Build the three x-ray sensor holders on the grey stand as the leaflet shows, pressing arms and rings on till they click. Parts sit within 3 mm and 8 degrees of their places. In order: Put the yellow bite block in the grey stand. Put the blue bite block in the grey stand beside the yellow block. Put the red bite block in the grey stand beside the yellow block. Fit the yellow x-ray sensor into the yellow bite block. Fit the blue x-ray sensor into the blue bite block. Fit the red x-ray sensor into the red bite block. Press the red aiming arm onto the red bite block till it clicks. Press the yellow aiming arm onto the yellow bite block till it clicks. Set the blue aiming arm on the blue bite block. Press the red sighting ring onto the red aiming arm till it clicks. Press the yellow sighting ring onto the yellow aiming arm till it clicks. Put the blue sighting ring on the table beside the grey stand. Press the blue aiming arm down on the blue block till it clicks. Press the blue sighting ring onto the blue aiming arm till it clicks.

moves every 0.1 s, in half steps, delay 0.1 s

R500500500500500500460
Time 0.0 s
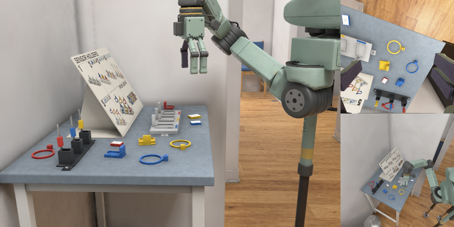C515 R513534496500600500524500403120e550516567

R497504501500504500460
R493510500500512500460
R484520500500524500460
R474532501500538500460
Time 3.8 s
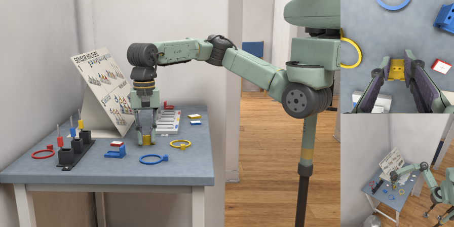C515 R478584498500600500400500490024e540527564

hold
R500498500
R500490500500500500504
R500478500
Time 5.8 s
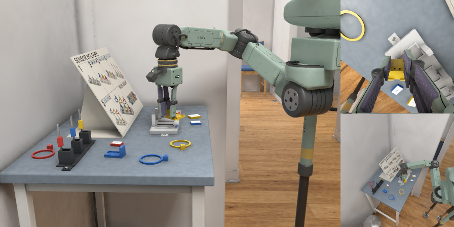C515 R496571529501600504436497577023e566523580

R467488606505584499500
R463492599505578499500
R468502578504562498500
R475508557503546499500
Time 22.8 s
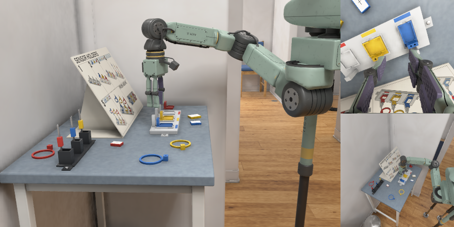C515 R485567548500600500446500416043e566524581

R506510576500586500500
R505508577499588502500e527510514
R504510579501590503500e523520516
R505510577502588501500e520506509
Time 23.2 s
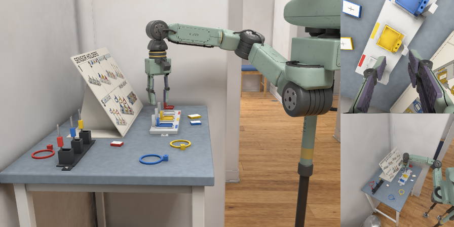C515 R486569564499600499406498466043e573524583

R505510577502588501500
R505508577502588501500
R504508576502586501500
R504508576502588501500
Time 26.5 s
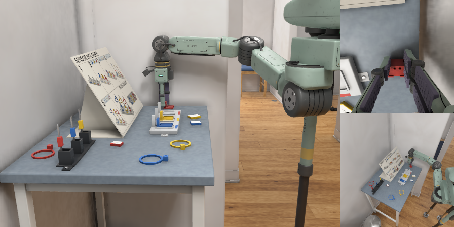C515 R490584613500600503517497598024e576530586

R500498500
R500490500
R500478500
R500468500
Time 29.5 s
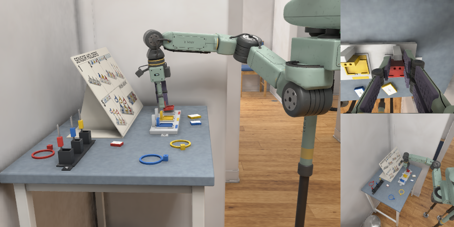C515 R489577580510599507507492599023e572528584

R500508500
R500504500
R500502500
hold
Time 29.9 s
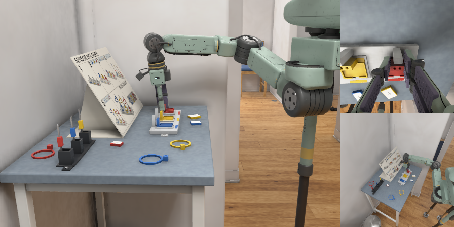C515 R489580580510599507507492599023e572529585

R497502498
R495502497
R497502498496500502500
R498502499493500508500
R500502500491500511500
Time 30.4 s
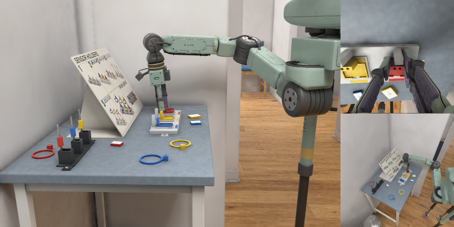C515 R489580580510599506507493600023e573529585

R502502501490500513500
R502502501492500509500
R501502503
hold
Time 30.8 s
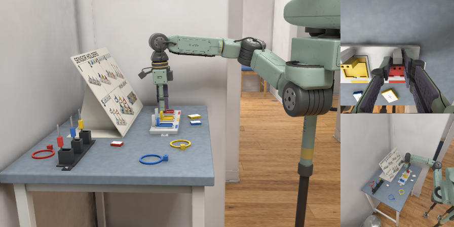C515 R489580580503600500508499600023e577531587

R500502500
hold
hold
R500502500500500500515
hold
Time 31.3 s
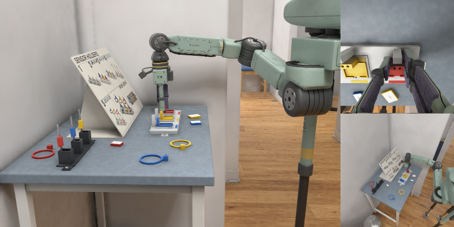C515 R489580580502600500508499600024e577531587

hold
hold
hold
hold
R500492500
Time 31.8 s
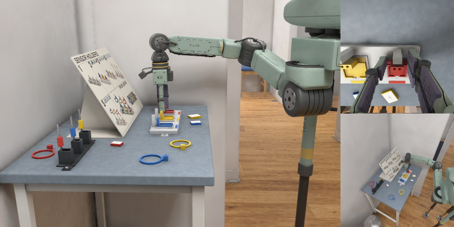C515 R489580580502600500508499600039e577531587

R500476500
R500460500
R500452500
R500460500
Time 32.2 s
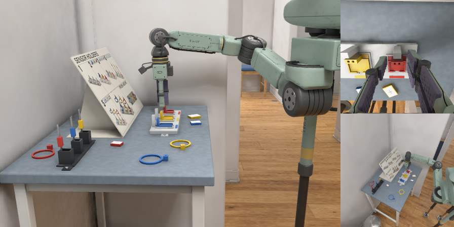C515 R489574580502600501508499600039e577529586

hold
R500496500
hold
hold
R502494501500498500524
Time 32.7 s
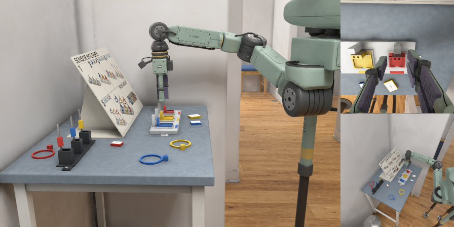C515 R489570580502600500508499600039e576527585

R503490499500492500500
R510488499499480502500
R518490497499464502500
R529496494500446500500
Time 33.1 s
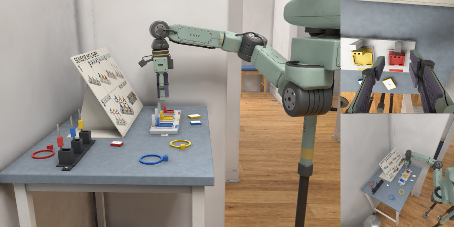C515 R490569580502600500500500600050e577526585

R537504492500430500500
R540510491500420500500
R543514490498416499500
R544516489498414499500e546504509
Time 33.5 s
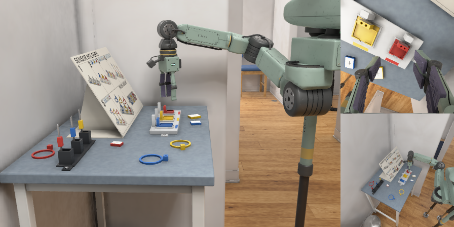C515 R499569578501600502446499584063e586531589

R545516492497412501500e550500506
R546514490498412499500e547506507
R545516492498412499500e546504504
R543516490498412499500e544512505
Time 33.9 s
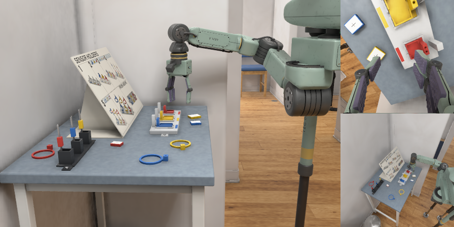C515 R507572576500600501409499541063e594531590

R543516490498416499500e543508502
R537514492498426499500e538498499
R532510493498438499500e528504500
R522506494498458499500e515510502
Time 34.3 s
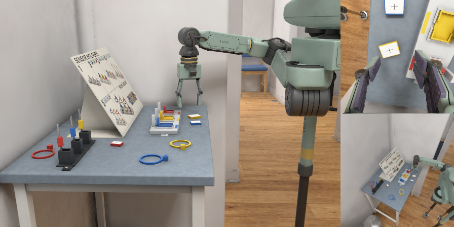C515 R516576574500600501402500482063e603532590

R513504498498476499500
R505502499500488500500
hold
hold
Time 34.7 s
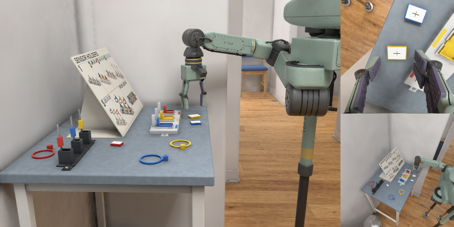C515 R519577573500600500408500460063e606534591

hold
R501512498
R502524497
R502534497
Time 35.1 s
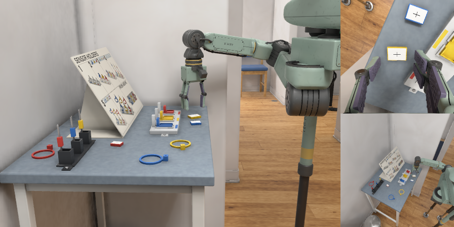C515 R520579573500600500408500460063e606535591

R501538498
R500532500
R500520500
hold
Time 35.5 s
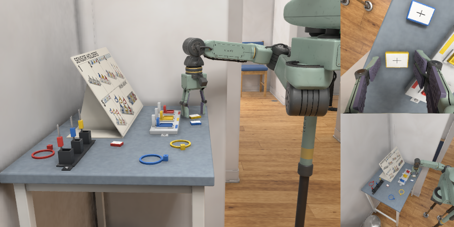C515 R520585573500600500408500460063e607538592

hold
R500500500500500500475
hold
hold
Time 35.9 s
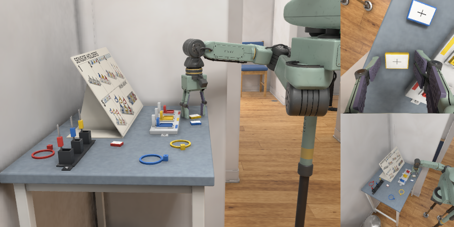C515 R520586573500600500408500460062e607539592

hold
hold
hold
hold
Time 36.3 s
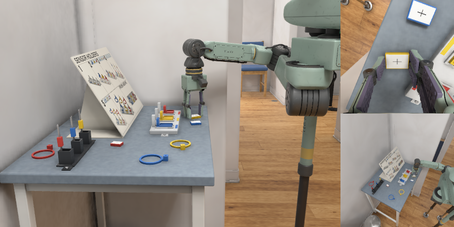C515 R520586573500600500408500460044e607539592

hold
R500498500
R500490500
R500478500
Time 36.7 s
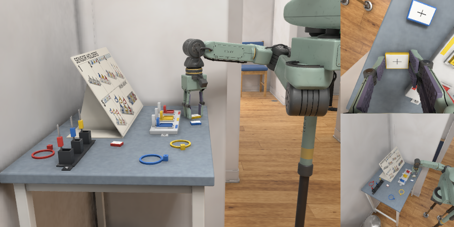C515 R520586573500600500408500460043e607539592

R500468500
R498464499
R500476500
hold
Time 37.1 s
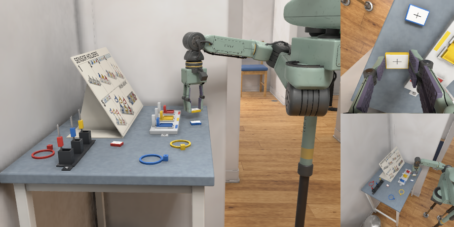C515 R520579573500600500408500460043e607536591

hold
hold
R490498494498490499500
R478496487498474499500
R460492477497452501500e456492500
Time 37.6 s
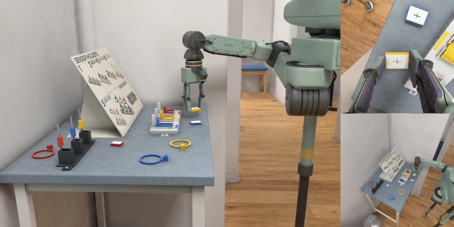C515 R519579572500600500409500458043e605536591

R445488467495434501500e443478494
R436486460493422500500e425486493
R431486459494418499500e414504493
R433486460494418499500e408512490
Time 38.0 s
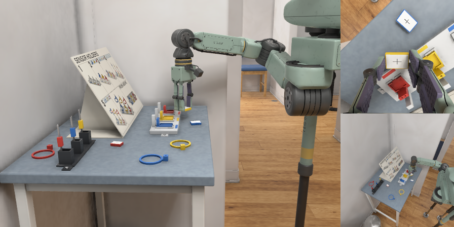C515 R508576566501600496436498423043e593533590

R441486463494426499500e418510486
R458490473497446498500
R472494484498466499500
R488498493500484500500
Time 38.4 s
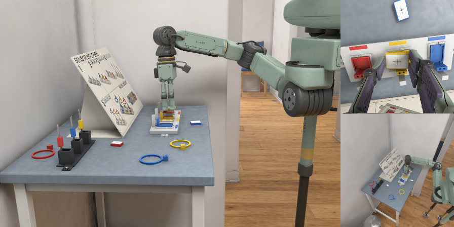C515 R496574558506600494484495401043e576535588

R495498497499492502500
hold
R500500500500500500500
hold
